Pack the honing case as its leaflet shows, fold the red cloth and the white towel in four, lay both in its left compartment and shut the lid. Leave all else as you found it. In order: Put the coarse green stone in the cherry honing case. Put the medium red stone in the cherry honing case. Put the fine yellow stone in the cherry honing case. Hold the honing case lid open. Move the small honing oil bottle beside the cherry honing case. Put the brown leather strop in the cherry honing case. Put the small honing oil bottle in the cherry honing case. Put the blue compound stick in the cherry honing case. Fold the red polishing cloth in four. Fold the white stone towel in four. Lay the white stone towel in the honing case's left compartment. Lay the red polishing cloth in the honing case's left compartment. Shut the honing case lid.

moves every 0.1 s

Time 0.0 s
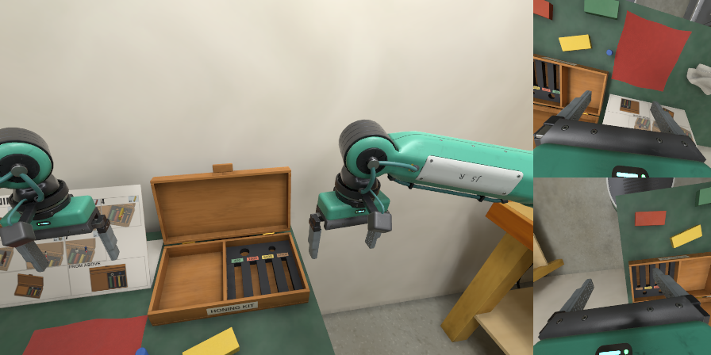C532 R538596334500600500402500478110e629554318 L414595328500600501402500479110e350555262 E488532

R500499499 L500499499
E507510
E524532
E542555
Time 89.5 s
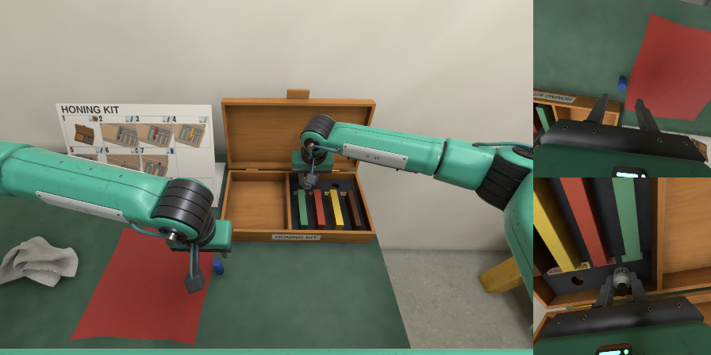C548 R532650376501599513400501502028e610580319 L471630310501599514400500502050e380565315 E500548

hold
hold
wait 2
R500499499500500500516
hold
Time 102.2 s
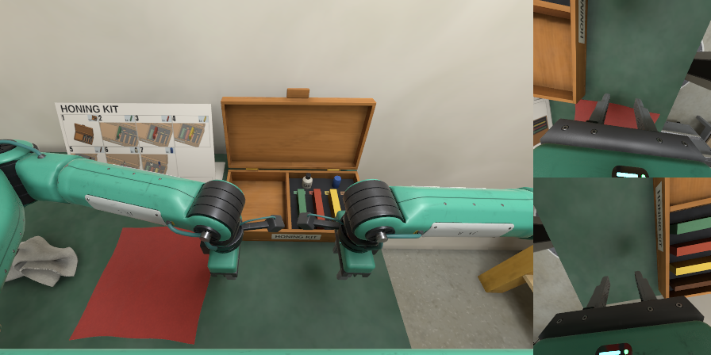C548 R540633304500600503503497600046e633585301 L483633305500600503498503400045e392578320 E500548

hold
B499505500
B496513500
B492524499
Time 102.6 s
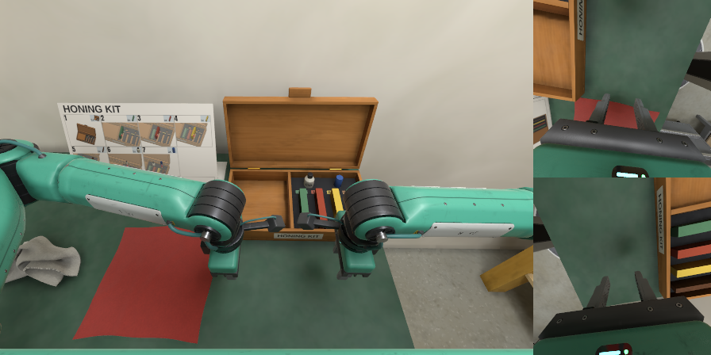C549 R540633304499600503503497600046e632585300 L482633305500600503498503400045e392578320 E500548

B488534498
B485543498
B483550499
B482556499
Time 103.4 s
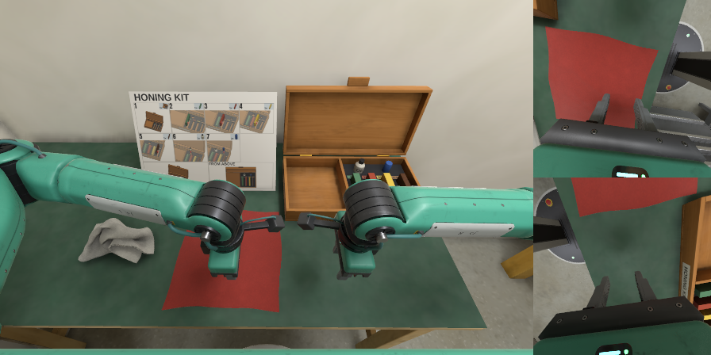C548 R540633304500600503502497600046e636585302 L483633305500600503498503400045e396578322 E500548

B479563498
B481559498
B482553499
B484546499
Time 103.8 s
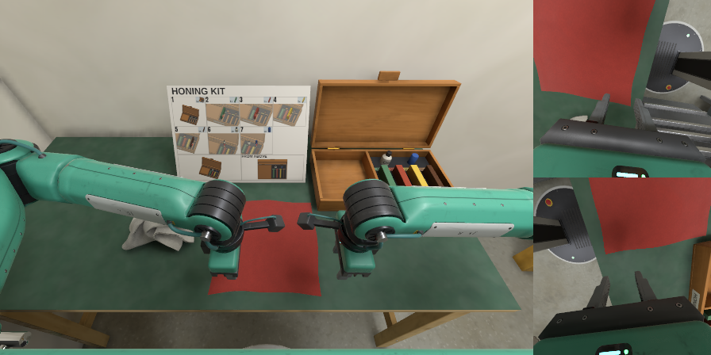C548 R541633304500600503502497600046e636585302 L483633305501600503498503400045e395578321 E500548

B488537499
B491528499
B494518499
B497509500
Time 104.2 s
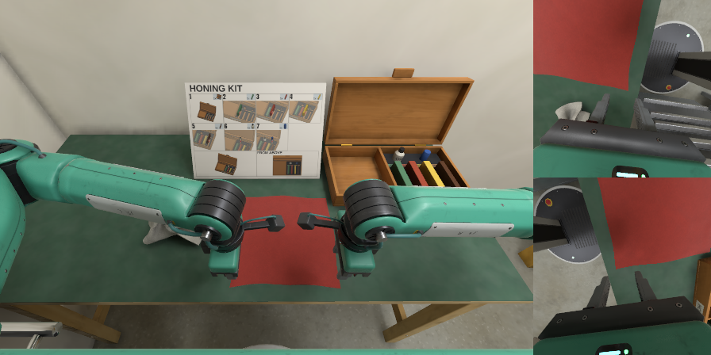C548 R541633304500600503502497600046e634585301 L483633305501600503498503400045e393578321 E500548

hold
hold
hold
hold
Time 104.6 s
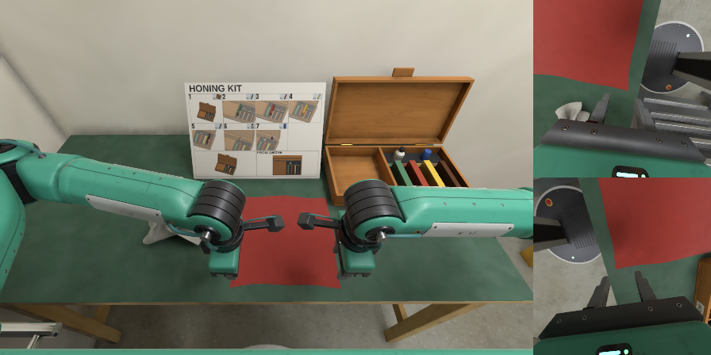C548 R540633304500600503502497600046e632585300 L483633305500600503498503400045e392578320 E500548

hold
R500509498 L500508499
R500520498 L501519499
R501533498 L502531498
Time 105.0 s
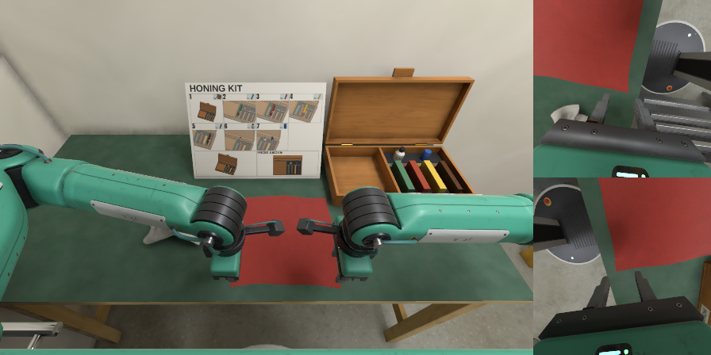C548 R540639304500600503502497600046e633587299 L483639305500600503498503400045e392580320 E500548

R501541497 L502538498500501500500
R501539497 L501537498
R500532498 L500532498
R500522498 L500522498
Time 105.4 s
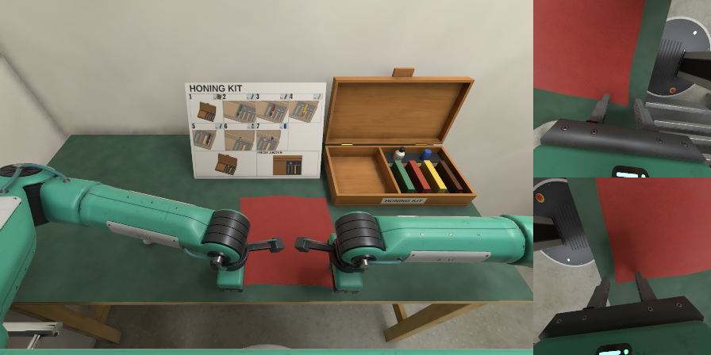C548 R541655303500600503502497600046e633594295 L484654305500600503497503400045e393589317 E500548

R500514499 L500513499
R500507499 L500506499
hold
hold
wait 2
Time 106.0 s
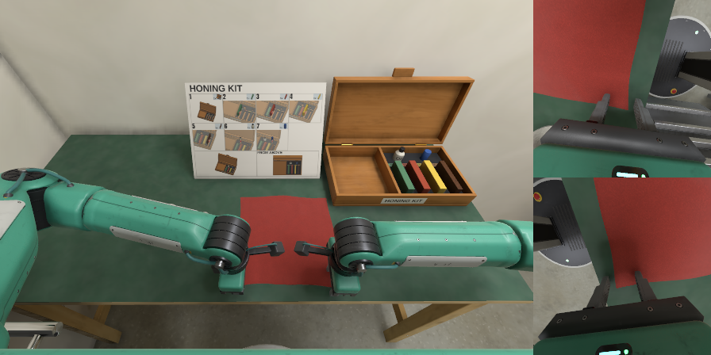C548 R541658303500600503502497600046e633596294 L484656304500600503497503400045e393591317 E500548

hold
L501499500
hold
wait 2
R499500499 L499500499
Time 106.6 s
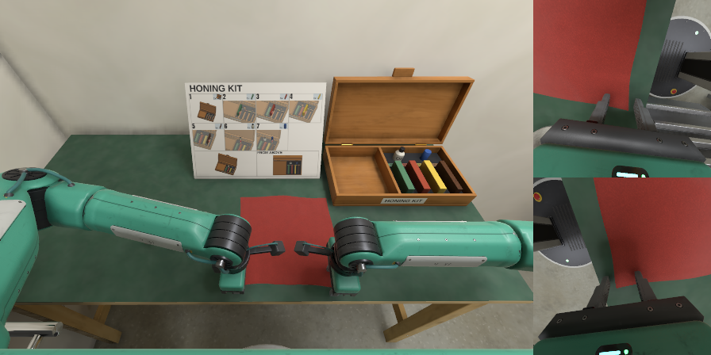C548 R541658303500600503502497600046e633596294 L484656305500600503497503400045e393591317 E500548

R499501499 L499501499
R500502499 L500502499
R500502499 L500502499
L500502500
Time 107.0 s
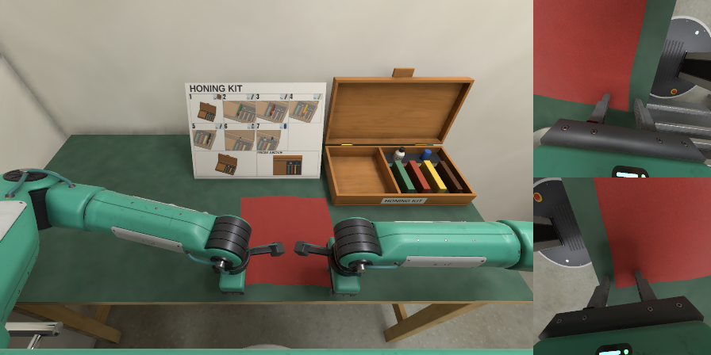C548 R541658303500600503502497600046e633596294 L484657305500600503497503400045e393591317 E500548

L500502500
R500502501500501499484 L500502501500500500486
R500502504 L500502504
R500502507501500500469 L500502506500500500478
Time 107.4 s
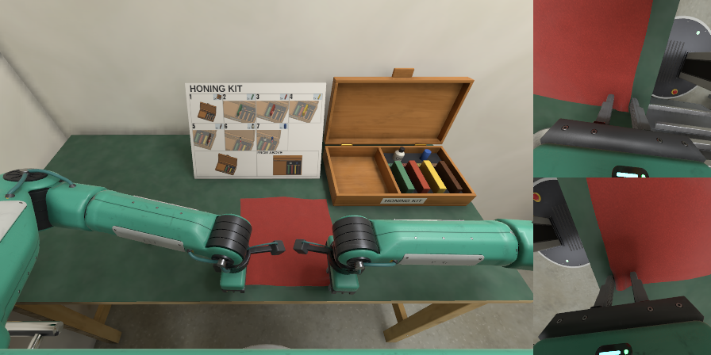C548 R541658304500600503503497600020e633596295 L484658306500600504497504400021e393592317 E500548

R500502507 L499502507
R500502506500500500493 L499502506500500500492
R500502507500500500493 L499502508500500500493
R501502506500500500495 L499502506500500500495
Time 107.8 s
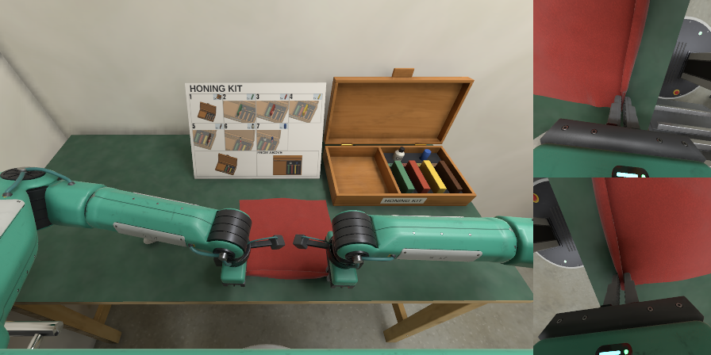C548 R541658307500600503503497600007e633596295 L484657309500600504497504400005e393591317 E500548

R501502503500500500495
hold
hold
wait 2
R500497504499501500500 L500498504498500500500
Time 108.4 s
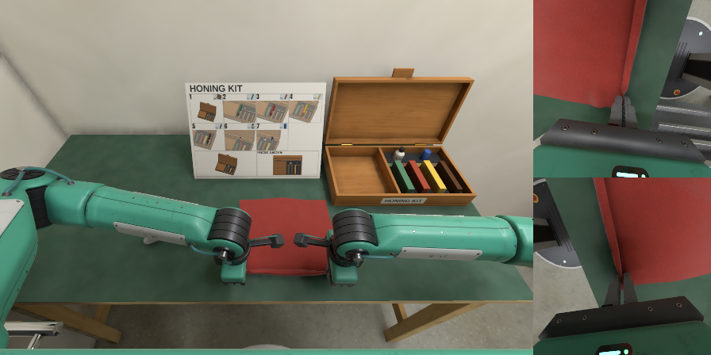C548 R541658308500600503503497600007e633596295 L484657310500600503497503400003e393591317 E500548

R500491509497500500500 L500492510497500500500
R500482517495500500500 L500484518495500501500
R501475523494500500500 L500476523494500501500
R501471527494500500500 L500472527493500500500
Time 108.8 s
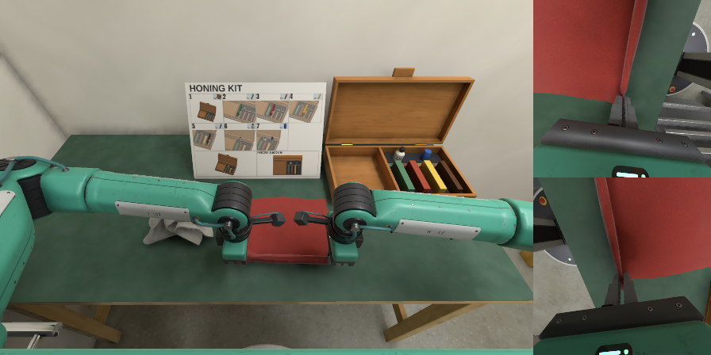C548 R541650316500600496503504600007e632592298 L485650318500600496497496400003e393586319 E500548

R501469530494500500500 L500471530493500500500
R500471530494500500500 L501473531494500500500
R500475529495500500500 L501476529495500500500
R500482522496500500500 L500482522
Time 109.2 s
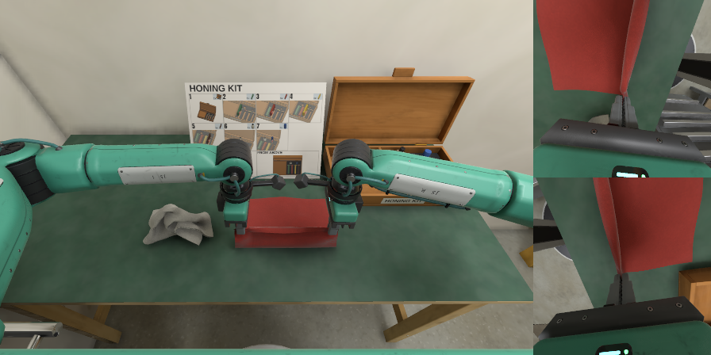C548 R541639329500599487503513599002e629585303 L485639331500599487497487401003e394579321 E500548

R500489514 L500488514498500500500
R500494506 L500494506
R500498501500500500500
L500500499
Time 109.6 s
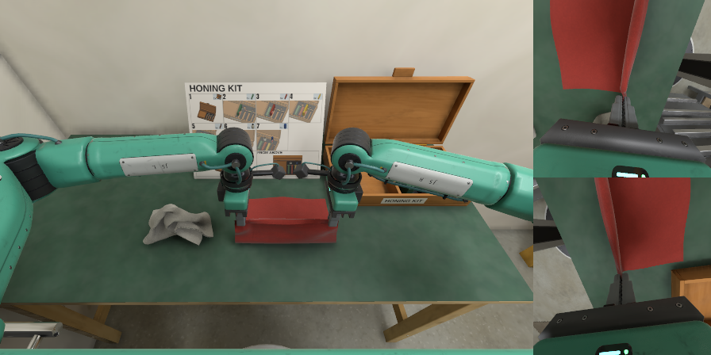C548 R542637331500599486503514599002e628584305 L485637334500599486497486401003e395577322 E500548

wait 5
R500500499
hold
hold
hold
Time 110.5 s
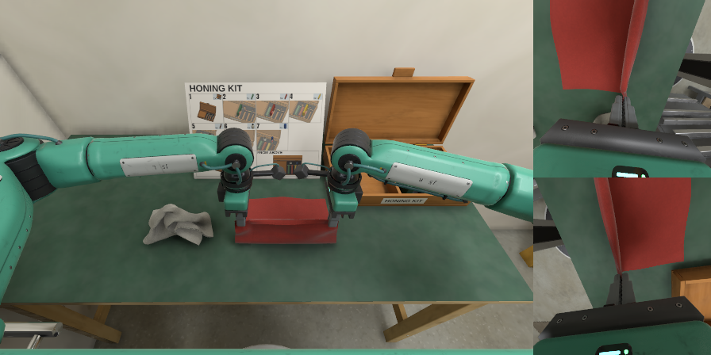C548 R542637331500599486503514599002e628584305 L485637334500599486497486401003e395577322 E500548

R500500505499500500500 L499500505499500500500
R499502513497499500500 L499503512497499500500
R499506523495499500500 L499507521495499500500
R499511531494499500500 L499511529495499500500
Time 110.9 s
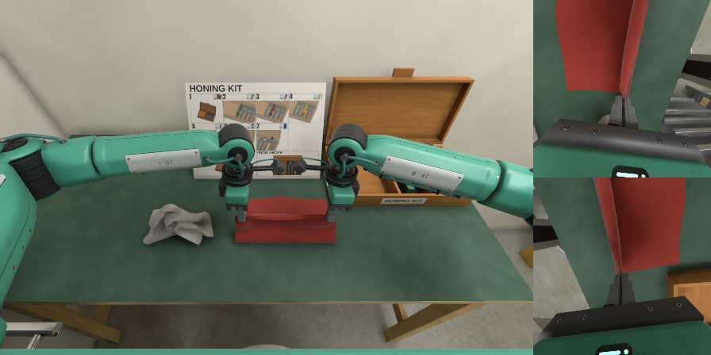C548 R541639337500598482502518598002e626584307 L485639339500598482498482402003e396578323 E500548

R499515534494499500500 L499517533494499500500
R499519534494500500500 L499521532494499500500
R499522529495500500500 L498523528495500501500
R498523525496500500500 L499523524496500500500
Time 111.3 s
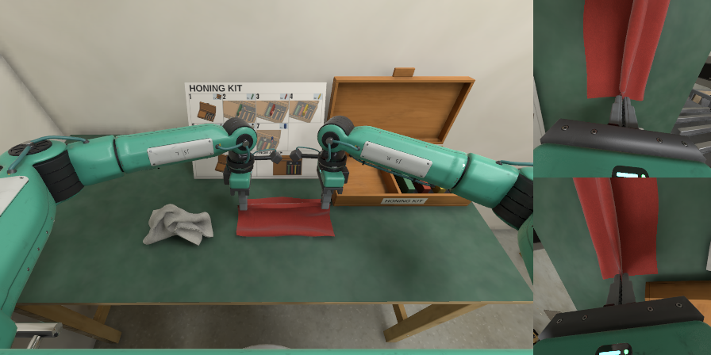C549 R541647351500596472501528596002e617587312 L484647352499596473499473404003e403582324 E500548

R499520519497500500500 L499520517497500500500
R499516513498500500500 L499516511498500500500
R500510507 L499510506
R500505503500500500507 L500505503500500500510
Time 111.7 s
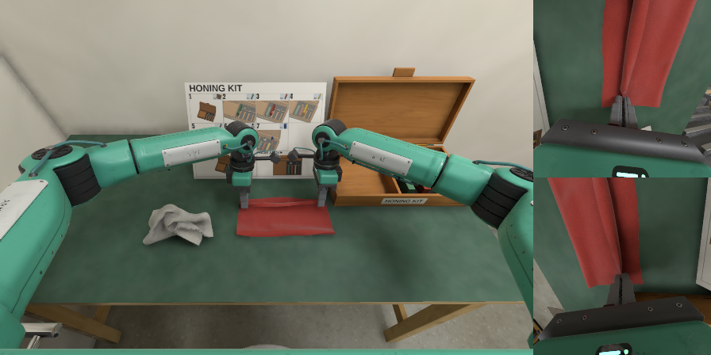C549 R541655358500595469501531595002e612590315 L484655358499595469499469405003e408585325 E500548

R500501502501500500500 L500501502501500500507
R500499503503500500522 L500500503502500500525
R500498506505500500500 L499499506504500500500
R500498508506500500514 L500497508506500500529
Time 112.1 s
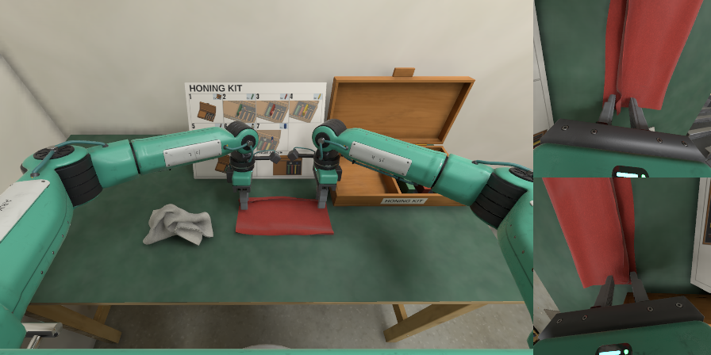C548 R541655360500596472501528596030e612590315 L484655360499596472499472404030e408585325 E500548

R499496511508500500500 L500497511508500500500
R500494513510500500500 L500496513510500500500
R500493513510500500500 L500493513511500500500
R500492511510500500500 L499491511510500500500
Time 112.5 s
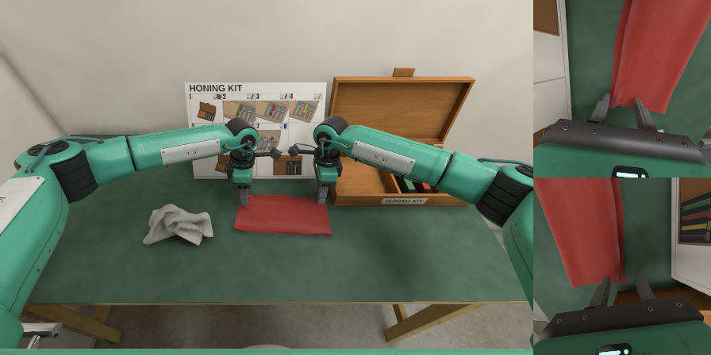C549 R541653365500599485501515599043e613588314 L484653366499599485499485401044e407583325 E500548

R499488506508500500500 L499486506508500500500
R500483501505501500500 L499480501506501500500
R502475497505502500500 L500473498506505499500
R507468495506504499503 L500471495506510499503
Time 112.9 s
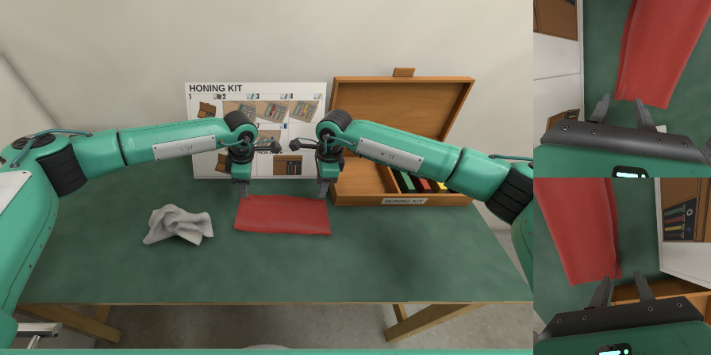C549 R541646367500600495503505600043e616585314 L484646367500600495496495400044e404578325 E500548

R515469489505510499500 L499480491505518499500
R524474483503516500500 L499491488503526499500
R531480479501520500500 L499500488502530499500
R534483477500523500500 L500502487501531498500
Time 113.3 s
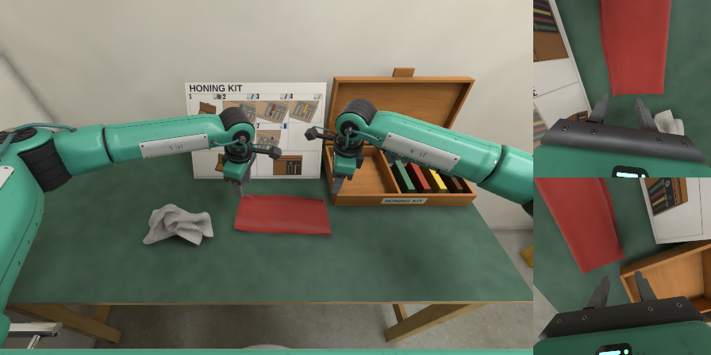C548 R551635361500600500523500597046e627580307 L484641364501600501462501407047e400575325 E500548

R535483476500524500500 L499503486500532498500e494497498
R534484475500523500500 L498503487501532499503
R535483475499524500500e527489472 L499503487501532499500
R535484476499524499503e526488471 L499503486501532499500
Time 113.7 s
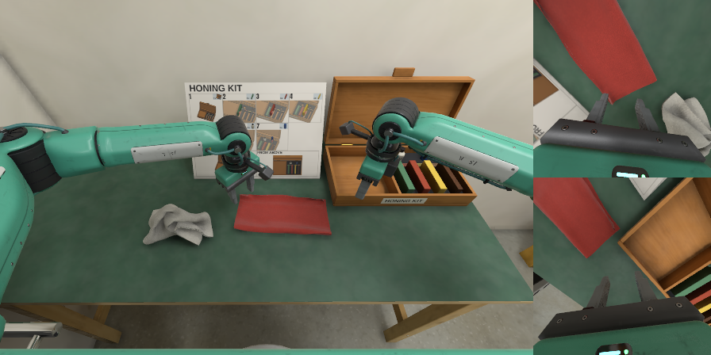C548 R566628351500600500556500583046e641576294 L484642358503600501424503435050e397574323 E500548

R534484477499523499500e525486470 L499502486501532499500
R535483476500524500500e523488467 L498503486501532499500
R533483476500523500500e522489466 L498503486500531499500
R531485477500521500500 L499502487500529499500
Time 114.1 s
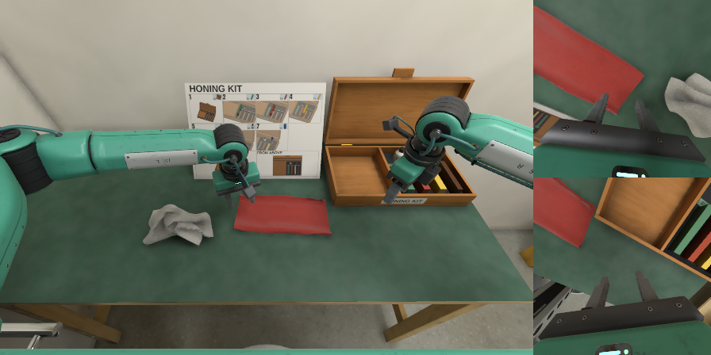C548 R581622341500600500581500558049e651571280 L483644353505600501403505477050e394573322 E500548

R523488483499516500500 L499502491501523499500
R515492489499511500500 L498501494501515499500
R507496495 L498501497500507500500
hold
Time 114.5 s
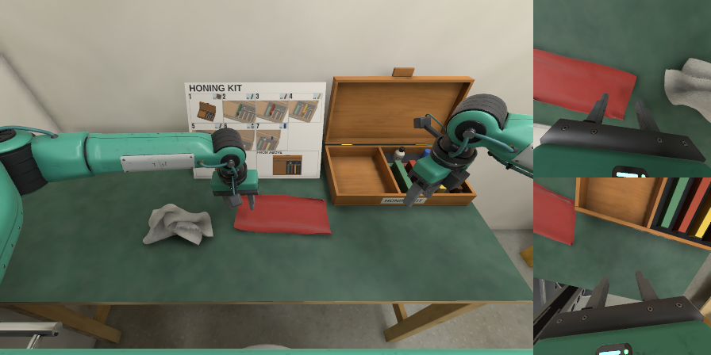C548 R588618336499600499590501543049e655568271 L483645350505600500400505501050e393573322 E500548

R499499499500500499500 L499499499
hold
hold
hold
hold
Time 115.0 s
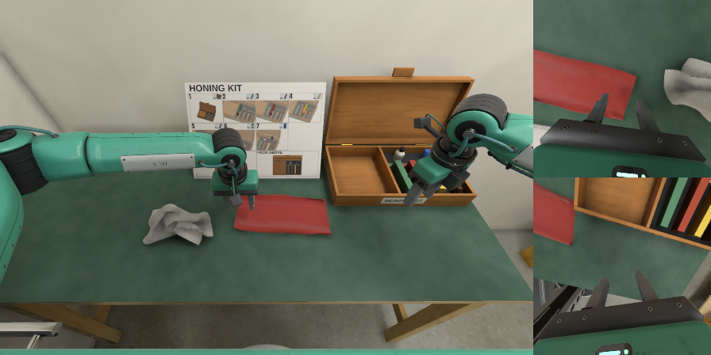C548 R588618336500600499590500543049e655568272 L483644350505600500400505501050e393573322 E500548

hold
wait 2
L499506505500502499500
L499513511500503499500
L499521512500504500500
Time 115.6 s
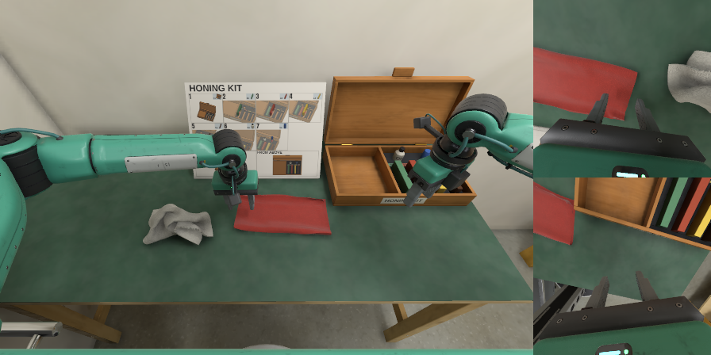C548 R588618336500600499590500543049e655568272 L483648353506600500400506504050e394574322 E500548

L499524510500503500500
R499498499 L499520505
R499498499 L499513501
L499506499
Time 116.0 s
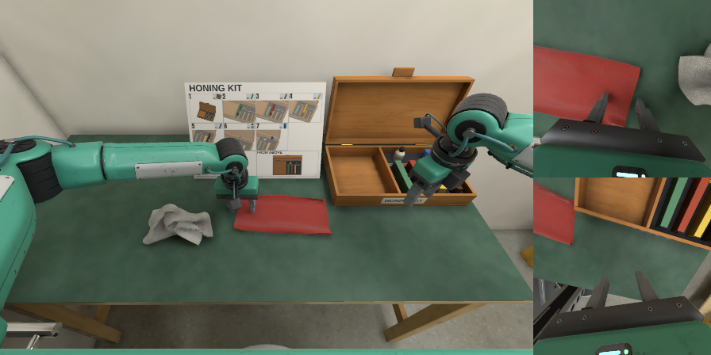C548 R588618336500600499590500543049e655568272 L483656355506600499400506506050e396579322 E500548

hold
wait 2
L499500499
L499501499
L500502499
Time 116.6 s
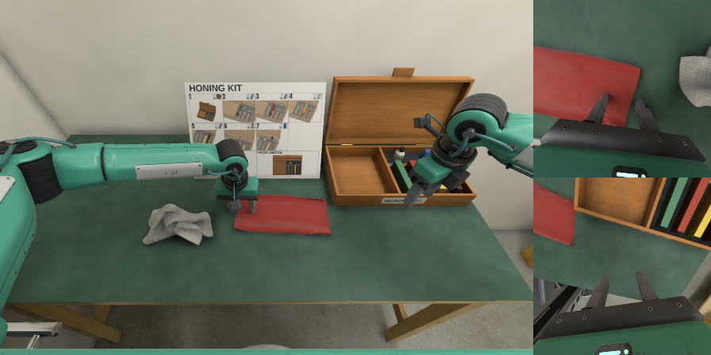C548 R588618336500600499590500543049e655568272 L483657355506600499400506506050e396579322 E500548

L500503499
hold
hold
L501503499500501499484
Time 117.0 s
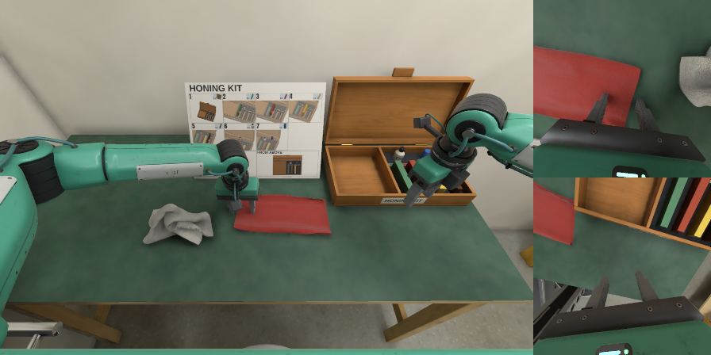C548 R588618336500600499590500543049e655568272 L483657356505600500400505506051e396579323 E500548

L505503499
L509502499500500499472
L512502498
L509502498500500499491
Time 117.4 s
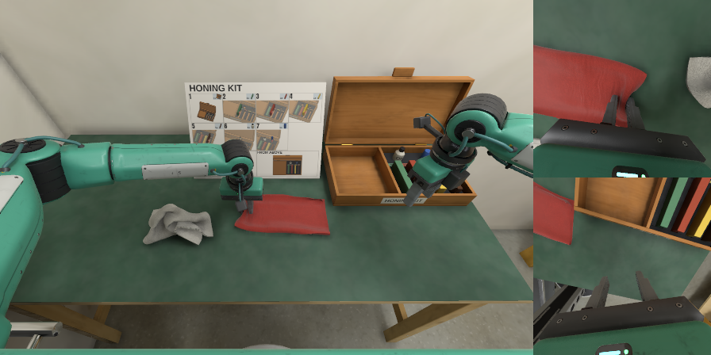C548 R588618336500600499590500543049e655568272 L486657356505600500400505506009e398579323 E500548

L508502498500500499491
L505502498
L503502498
hold
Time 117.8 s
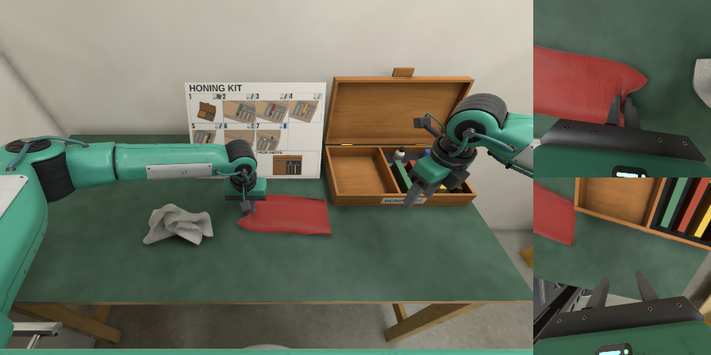C548 R588618336500600499590500543049e655568272 L488657356506600500400506506008e400580324 E500548

hold
hold
L495501499
L490500499
L483498500500501500495
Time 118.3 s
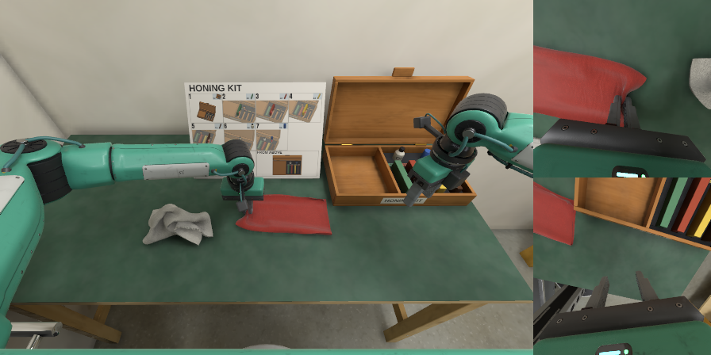C548 R588618336500600499590500543049e655568272 L486657355506600500400506506007e399580323 E500548

L480495500
L486492500500500502500
L497489499500500504500
L512485498500500507500
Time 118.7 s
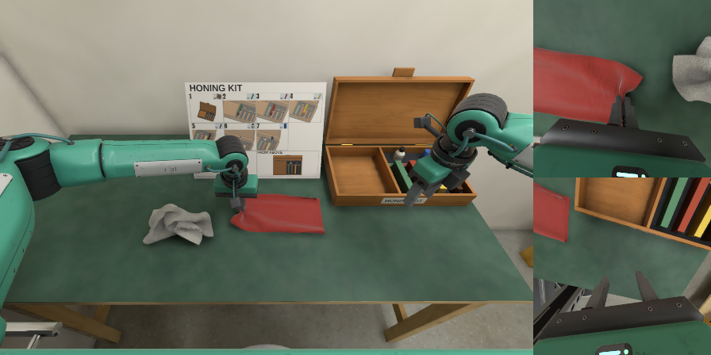C548 R588618336500600499590500543049e656568272 L482653356502600500400502507003e396577323 E500548

L523480498500500509500
L529476497500500510500
L530474498501500509500
L529475497501500507500
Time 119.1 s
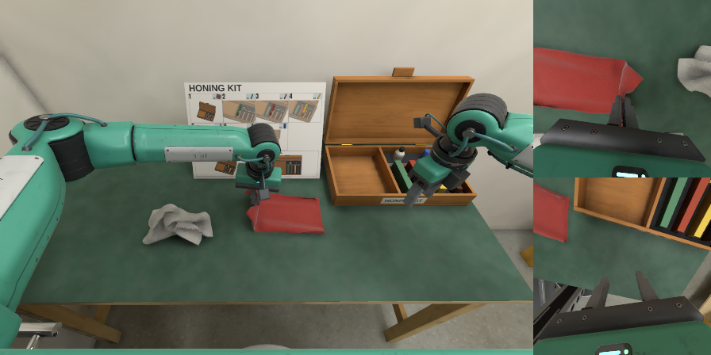C548 R588618336500600499590500543049e655568272 L495643355489599500401489507003e411572329 E500548

L527477497501500506500
L520484498501500504500
L513490498500500503500
L505495498
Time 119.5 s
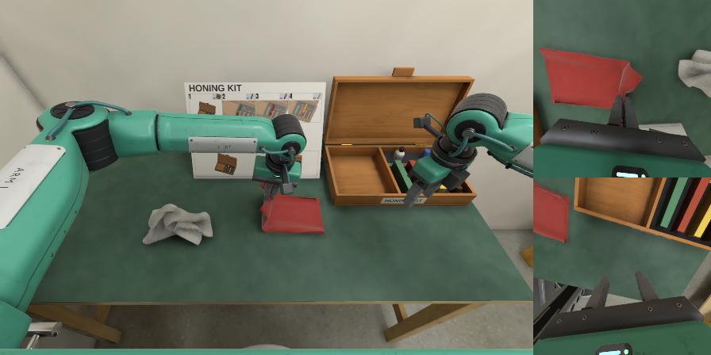C548 R588618336500600499590500543049e655568272 L503638354483598501402483507003e422568332 E500548

hold
hold
hold
hold
L506501499500500502500
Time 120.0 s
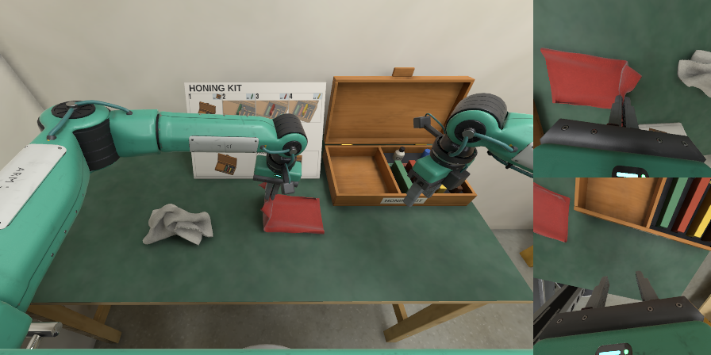C548 R588618336500600499590500543049e655568272 L503638354483598501402483507003e423567332 E500548

L514502499501500504500
L525505498501500506500
L533509497501500508500
L536514496501501510500
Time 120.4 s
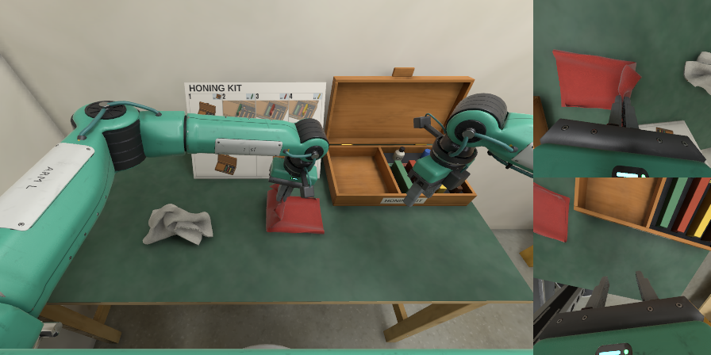C548 R588618336500600499590500543049e655568272 L513640354474597501404474506003e438568334 E500548

L537518497502501510500
L534521497502500508500
L529521497501500507500
L522519497501500505500
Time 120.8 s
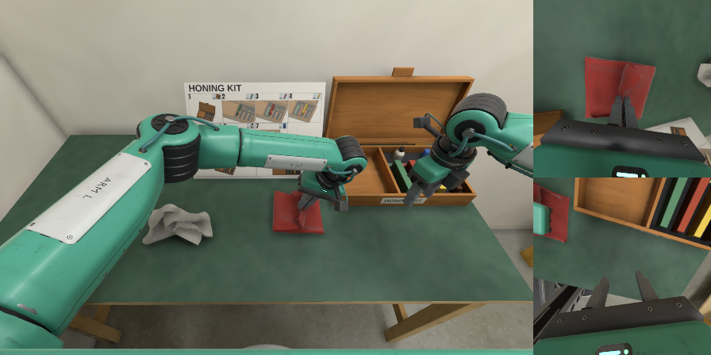C548 R588618336500600499590500543049e655568272 L527649353462592502408461506003e461573330 E500548

L515515498501500504500
L508509499
L504505499500500501510
L502502499500500499507
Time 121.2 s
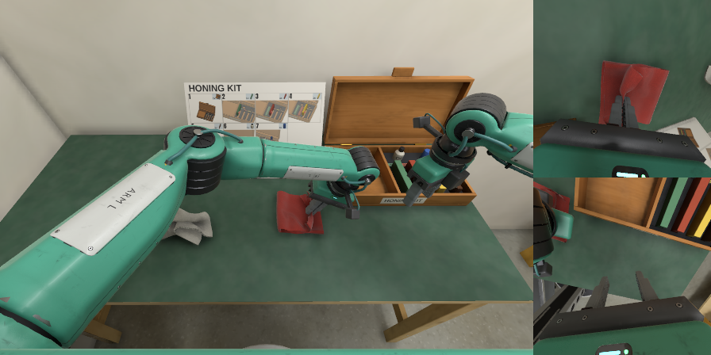C548 R588618336500600499590500543049e655568272 L532654353458591503410458506011e469577327 E500548

L503500499500500496520
L505498499500500494500
L508497499500500492529
L511496498499500489500
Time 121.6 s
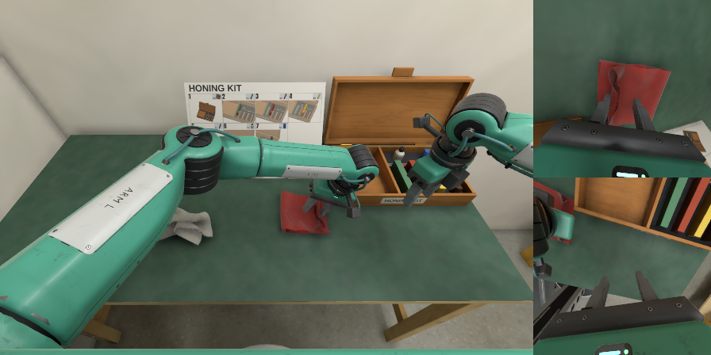C548 R588618336500600499590500543049e655568272 L535654353465594503407465506045e467577328 E500548

L514496497499500486500
L513493498499500485500
R497499499 L511491498499500486500
R490500499 L506485499499500489500
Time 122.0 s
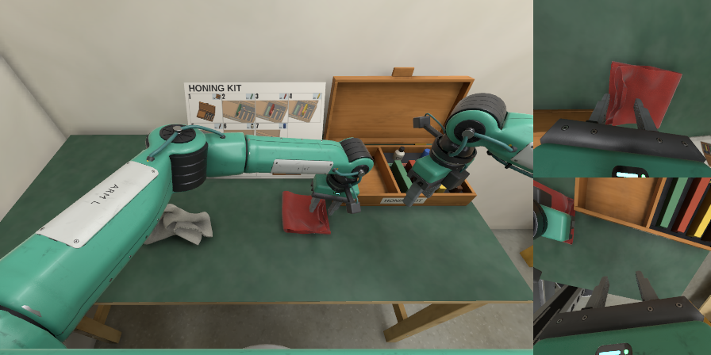C548 R588618336500600499590500543049e655568272 L540651352485599501401485506045e460577330 E500548

R480502499500501500500 L499479499500499491500
R465505499500502500500 L488472500500495491500
R452508498500502500500 L476469499500490491500
R444509498501502500500 L460475499500484494500
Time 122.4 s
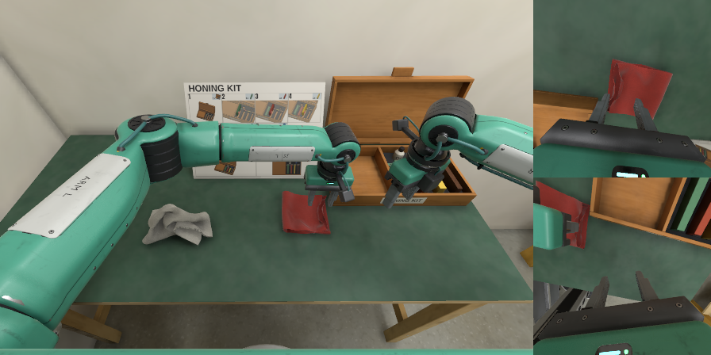C548 R574620336500600499591501541049e649572282 L536641352498600501400498499045e446573333 E500548

R443509498501503499500e471514541 L449483499500479498500
R443509498500503500500e466513542 L443488498499475500500
R443509499500503500500 L441489498499474500500
R443509499 L441490499500475500500
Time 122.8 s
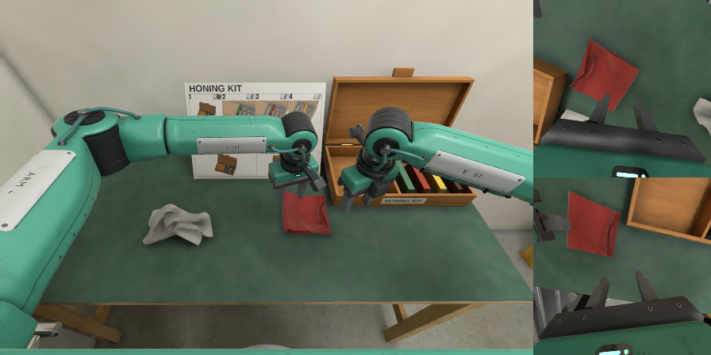C548 R550625336500600500593500537049e635578299 L514635352500600500406500465045e423571332 E500548

R443509498500502500500 L441490499500475501500
R444509498500503500500 L441490498499475501500
R443508498501503501500 L441490498499474501500
R442507498501503501500 L441493499499474500500
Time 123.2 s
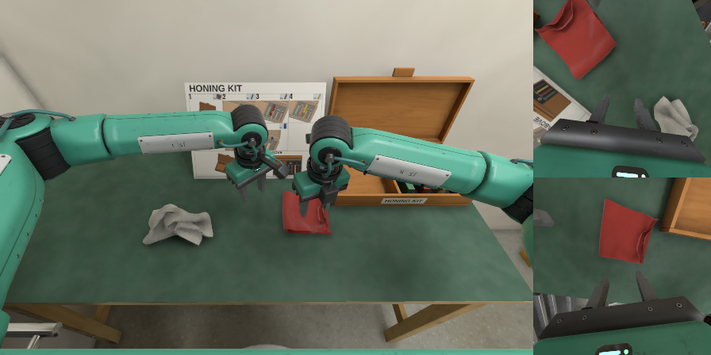C548 R526629335500600500594500534049e616584314 L489631351500600500426500433045e400569326 E500548

R443505498500503501497 L441497499499475501497
R443504499500503502500 L440501498498475501500
R444504499500502503500 L442503498498475501500
R444504498500502503500 L442504498497475501500
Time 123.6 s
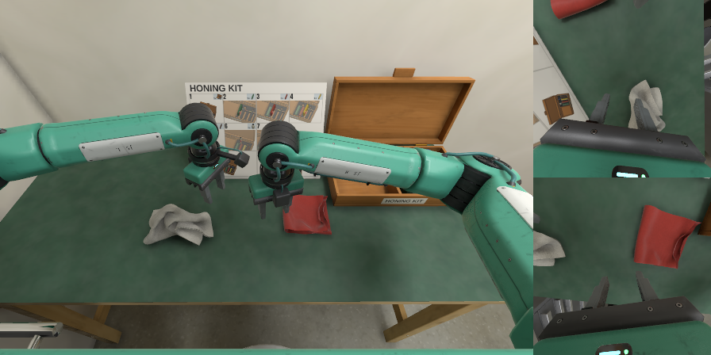C548 R502631335498600499595503530046e595589323 L464631351500600498456498410044e380568314 E500548

R443503498500503502500 L442504498497475501496
R444503499500503502497 L443504498497475501500
R444504499500502503496 L442503498498475502500
R446504498500502503500 L444503498498476502500
